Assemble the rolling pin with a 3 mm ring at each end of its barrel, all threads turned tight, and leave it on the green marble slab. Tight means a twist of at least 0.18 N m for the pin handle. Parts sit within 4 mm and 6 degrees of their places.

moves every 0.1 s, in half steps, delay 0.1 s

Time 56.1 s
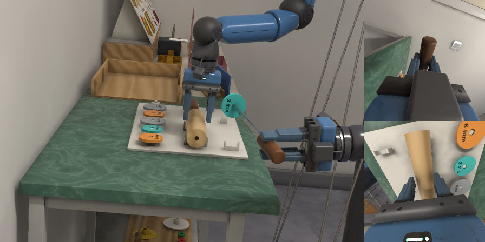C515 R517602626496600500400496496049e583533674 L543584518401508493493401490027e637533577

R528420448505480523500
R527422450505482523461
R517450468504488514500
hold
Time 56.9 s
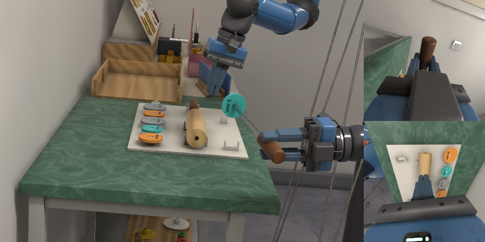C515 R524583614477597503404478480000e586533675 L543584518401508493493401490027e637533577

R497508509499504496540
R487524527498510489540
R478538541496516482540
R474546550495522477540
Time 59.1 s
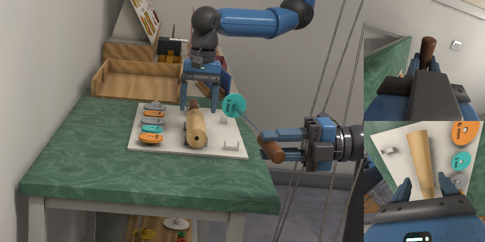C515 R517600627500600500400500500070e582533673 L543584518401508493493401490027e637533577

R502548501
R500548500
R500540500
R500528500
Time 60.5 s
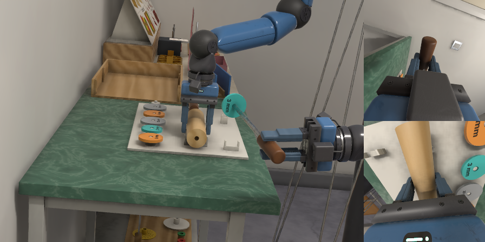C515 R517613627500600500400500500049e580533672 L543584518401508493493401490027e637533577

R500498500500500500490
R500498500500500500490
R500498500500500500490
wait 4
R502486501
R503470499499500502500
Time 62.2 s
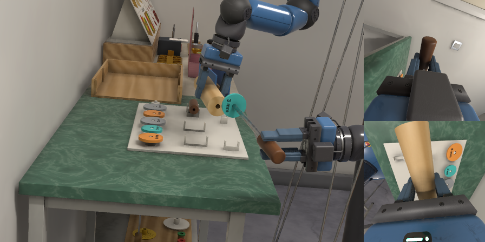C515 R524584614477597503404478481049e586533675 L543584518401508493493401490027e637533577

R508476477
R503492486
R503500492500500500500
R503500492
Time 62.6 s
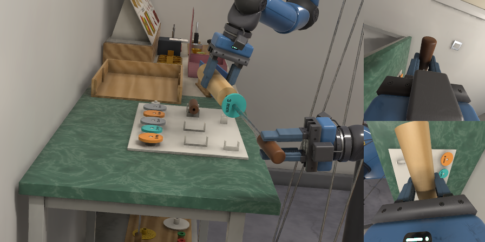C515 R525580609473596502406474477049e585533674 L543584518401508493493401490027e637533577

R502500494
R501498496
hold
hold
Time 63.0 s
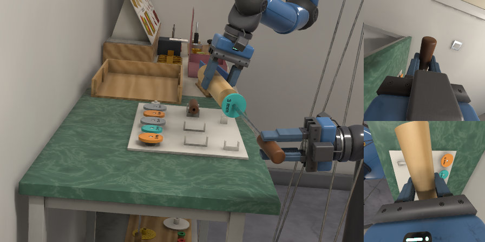C515 R525580608473596502406474477049e584533673 L543584518401508493493401490027e637533577

R502498501
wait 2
R501498496
R502498494
R503498491
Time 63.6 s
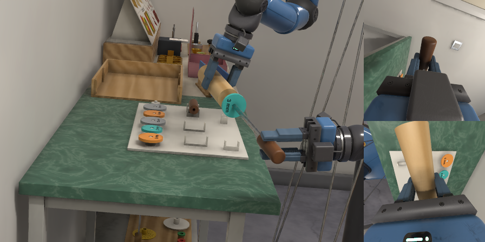C515 R526580608473596502406474477049e584533673 L543584518401508493493401490027e637533577

R504498487
R505500485
R505500485
R505498485
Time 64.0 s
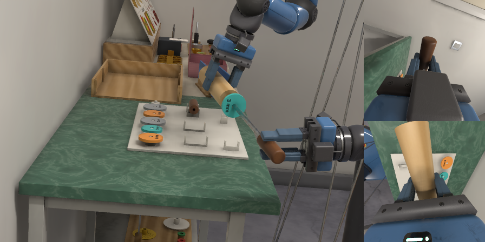C515 R526580604473596503406474477049e583533671 L543584518401508493493401490027e637533577

R505498485
R504500487
R504500487
R503498491
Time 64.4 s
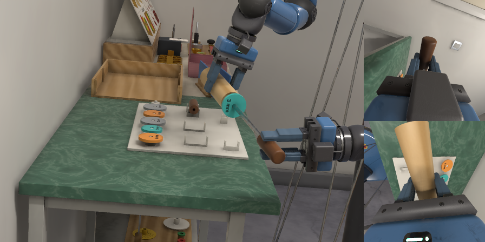C515 R527580601473596502406474477049e582533669 L543584518401508493493401490027e637533577

R502498494
hold
hold
hold
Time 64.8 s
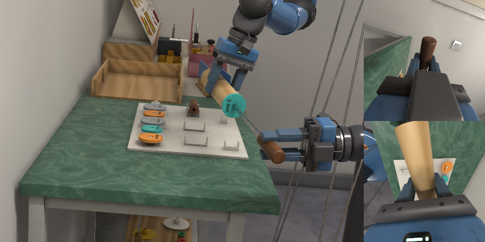C515 R527581600473596502406474477049e582533668 L543584518401508493493401490027e637533577

R503498492
R506498483
R508500463
R512502445
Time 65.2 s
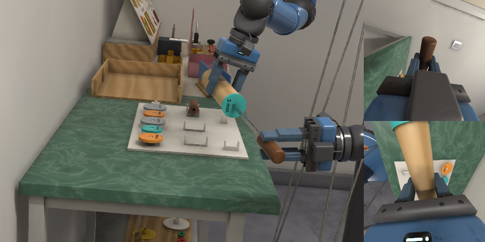C515 R528581597473596502406474477049e581532667 L543584518401508493493401490027e637533577

R516504434
R518504428
R519504426
R519502426
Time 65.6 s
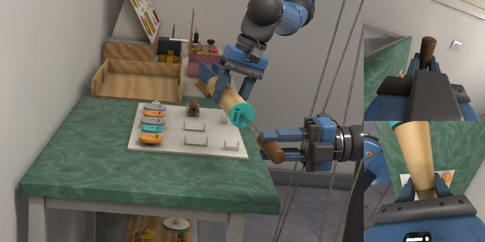C515 R532582580473596503406474477049e577529653 L543584518401508493493401490027e637533577

R519502426
R519504426
R517504425
R516502429
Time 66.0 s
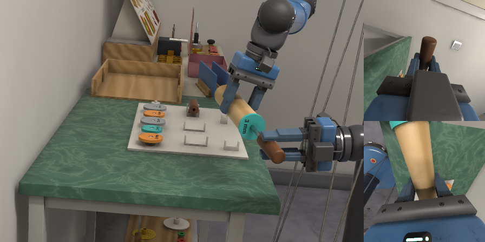C515 R535584565473596503406474477049e575525642 L543584518401508493493401490027e637533577

R515500442
R513500456
R508500469
R504498482
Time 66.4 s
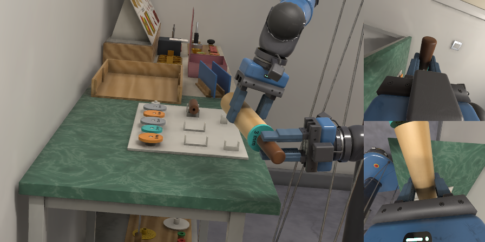C515 R538585552473596503406474477049e574517628 L543584518401508493493401490027e637533577

R503498491
R501498496
R501498498
hold
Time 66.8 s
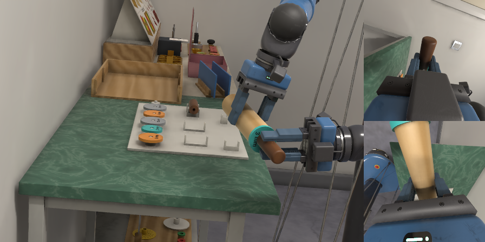C515 R538585551473596502406474477049e574516626 L543584518401508493493401490027e637533577

hold
R502498501500500500525
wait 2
R500498500
hold
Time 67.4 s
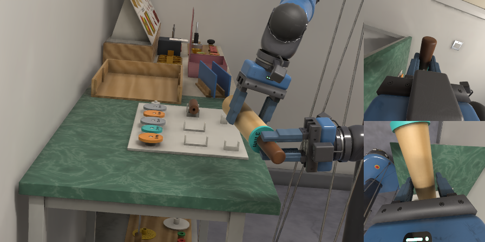C515 R538585551473596502406474477072e574516626 L543584518401508493492401491027e637533577

hold
hold
hold
hold
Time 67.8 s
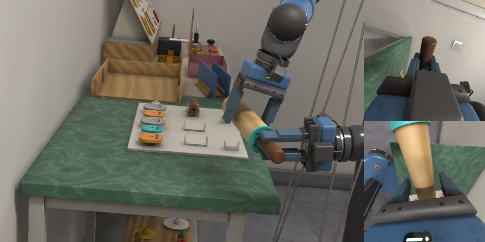C515 R538585551473596502406474477074e574516626 L543584518401508493492401491027e637533577

R501482517
R501464534
R500448555
R495438570500502500500
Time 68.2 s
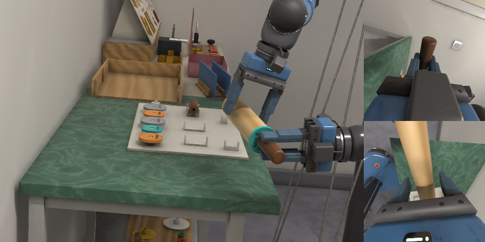C515 R538580555473596502406474477074e575519630 L543584518401508493492401491027e637533577

R479444580501504498500
R462460580500506494500
R446478579499506491500
R435490579499508489500
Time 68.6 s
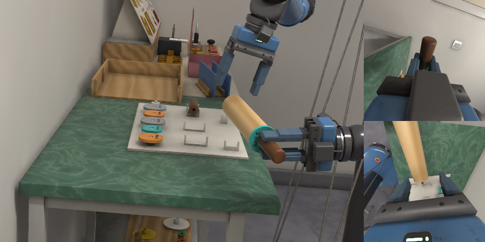C515 R533569573476597502405477480074e575526643 L543584518401508493492401491027e637533577

R433502581499508489500
R433510581499508491500
R435520579499508491500
R438528576499508491500
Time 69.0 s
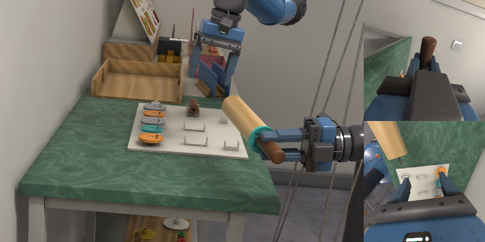C515 R516571592485599502402486487074e571529655 L543584518401508493492401491027e637533577

R439536574499508491500
R440542572499508491500
R441548569499508491500
R443554567500508494500
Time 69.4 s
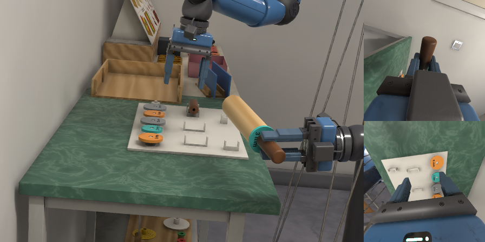C515 R502580609493600501400493493074e567529660 L543584518401508493492401491027e637533577

R446558566500506494500
R449560563498506493500
R457556553497506495500
R467548542499504496500
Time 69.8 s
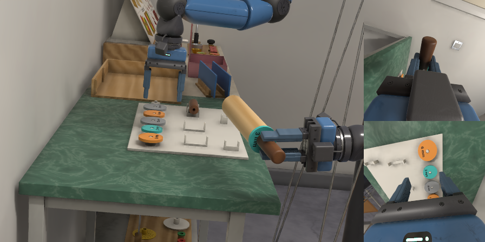C515 R491594622499600500400499498074e561528662 L543584518401508493492401491027e637533577

R480534523
R491522508
R499512502
R502504501
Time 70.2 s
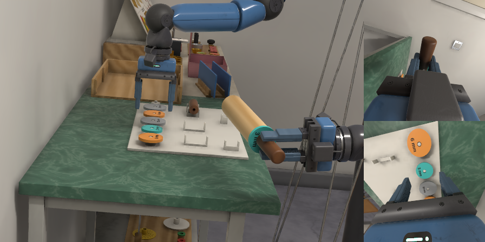C515 R488600625500600500400500499074e558527662 L543584518401508493492401491027e637533577

hold
hold
R500500500
hold
R500502500
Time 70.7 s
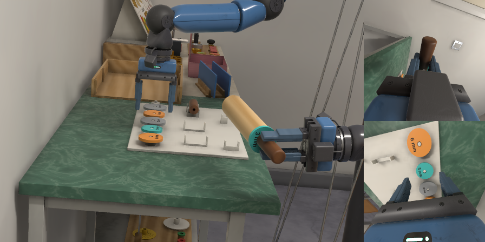C515 R488600625500600500400500499074e558527662 L543584518401508493492401491027e637533577

R500516500
R500534500
R500546500
R500550500
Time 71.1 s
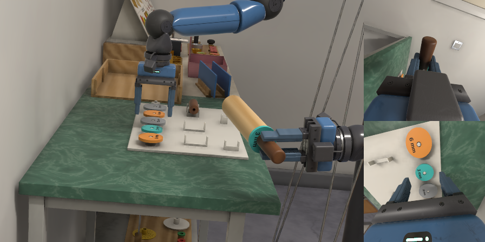C515 R488605625500600500400500499074e556526661 L543584518401508493492401491027e637533577

R500542500
R500528500
R501518503
R501510503
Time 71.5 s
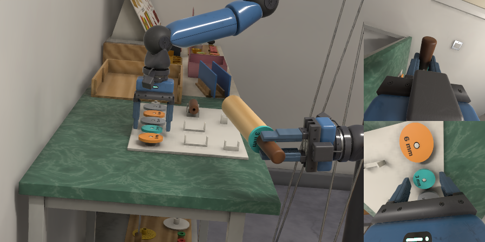C515 R488613625500600500400500499074e554525660 L543584518401508493492401491027e637533577

R500504500
hold
hold
R502498501500500500460
R502498501500500500460
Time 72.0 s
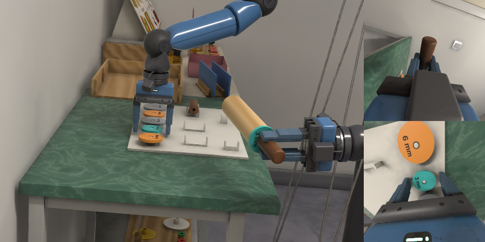C515 R488615625500600500400500499074e554525660 L543584518401508493492401491027e637533577

R502500501500500500460
hold
R499498502500500500460
R499498502500500500460
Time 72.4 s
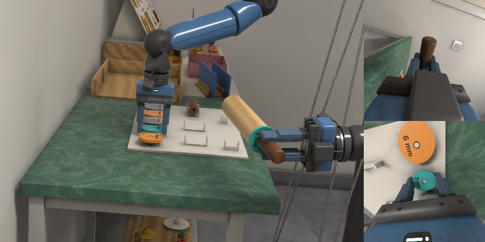C515 R488615625500600500400500499054e554525660 L543584518401508493492401491027e637533577

R500500500500500500490
R500500500500500500490
R500498500500500500490
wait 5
R502490501
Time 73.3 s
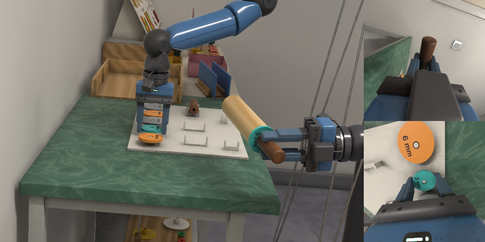C515 R488615625500600500400500499054e553525659 L543584518401508493492401491027e637533577

R502480501498500499500
R505466497494500500500
R513454494488500498500
R523460489480498497500
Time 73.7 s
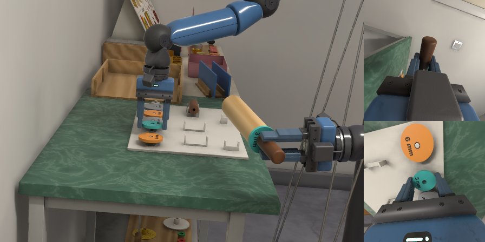C515 R488611625500600498400500499054e556526661 L543584518401508493492401491027e637533577

R531474483470496496500
R534480482464496494500
R532478479463496496500
R532478479463496496500
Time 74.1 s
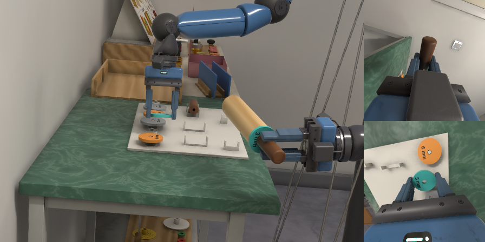C515 R494604621503597477400502496054e564530667 L543584518401508493492401491027e637533577

R534478480464496494500
R534476480464496494500
R534474482463496496500
R534476482463496496500
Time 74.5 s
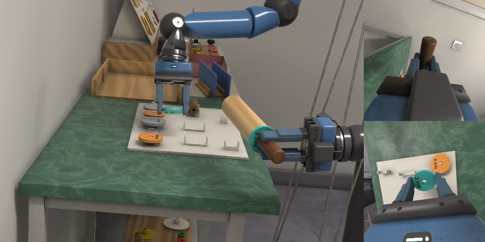C515 R502598616507586449400504492054e573532673 L543584518401508493492401491027e637533577

R534476482463496496500
R534474482464496494500
R536474482464496494500
R534474482463496496500
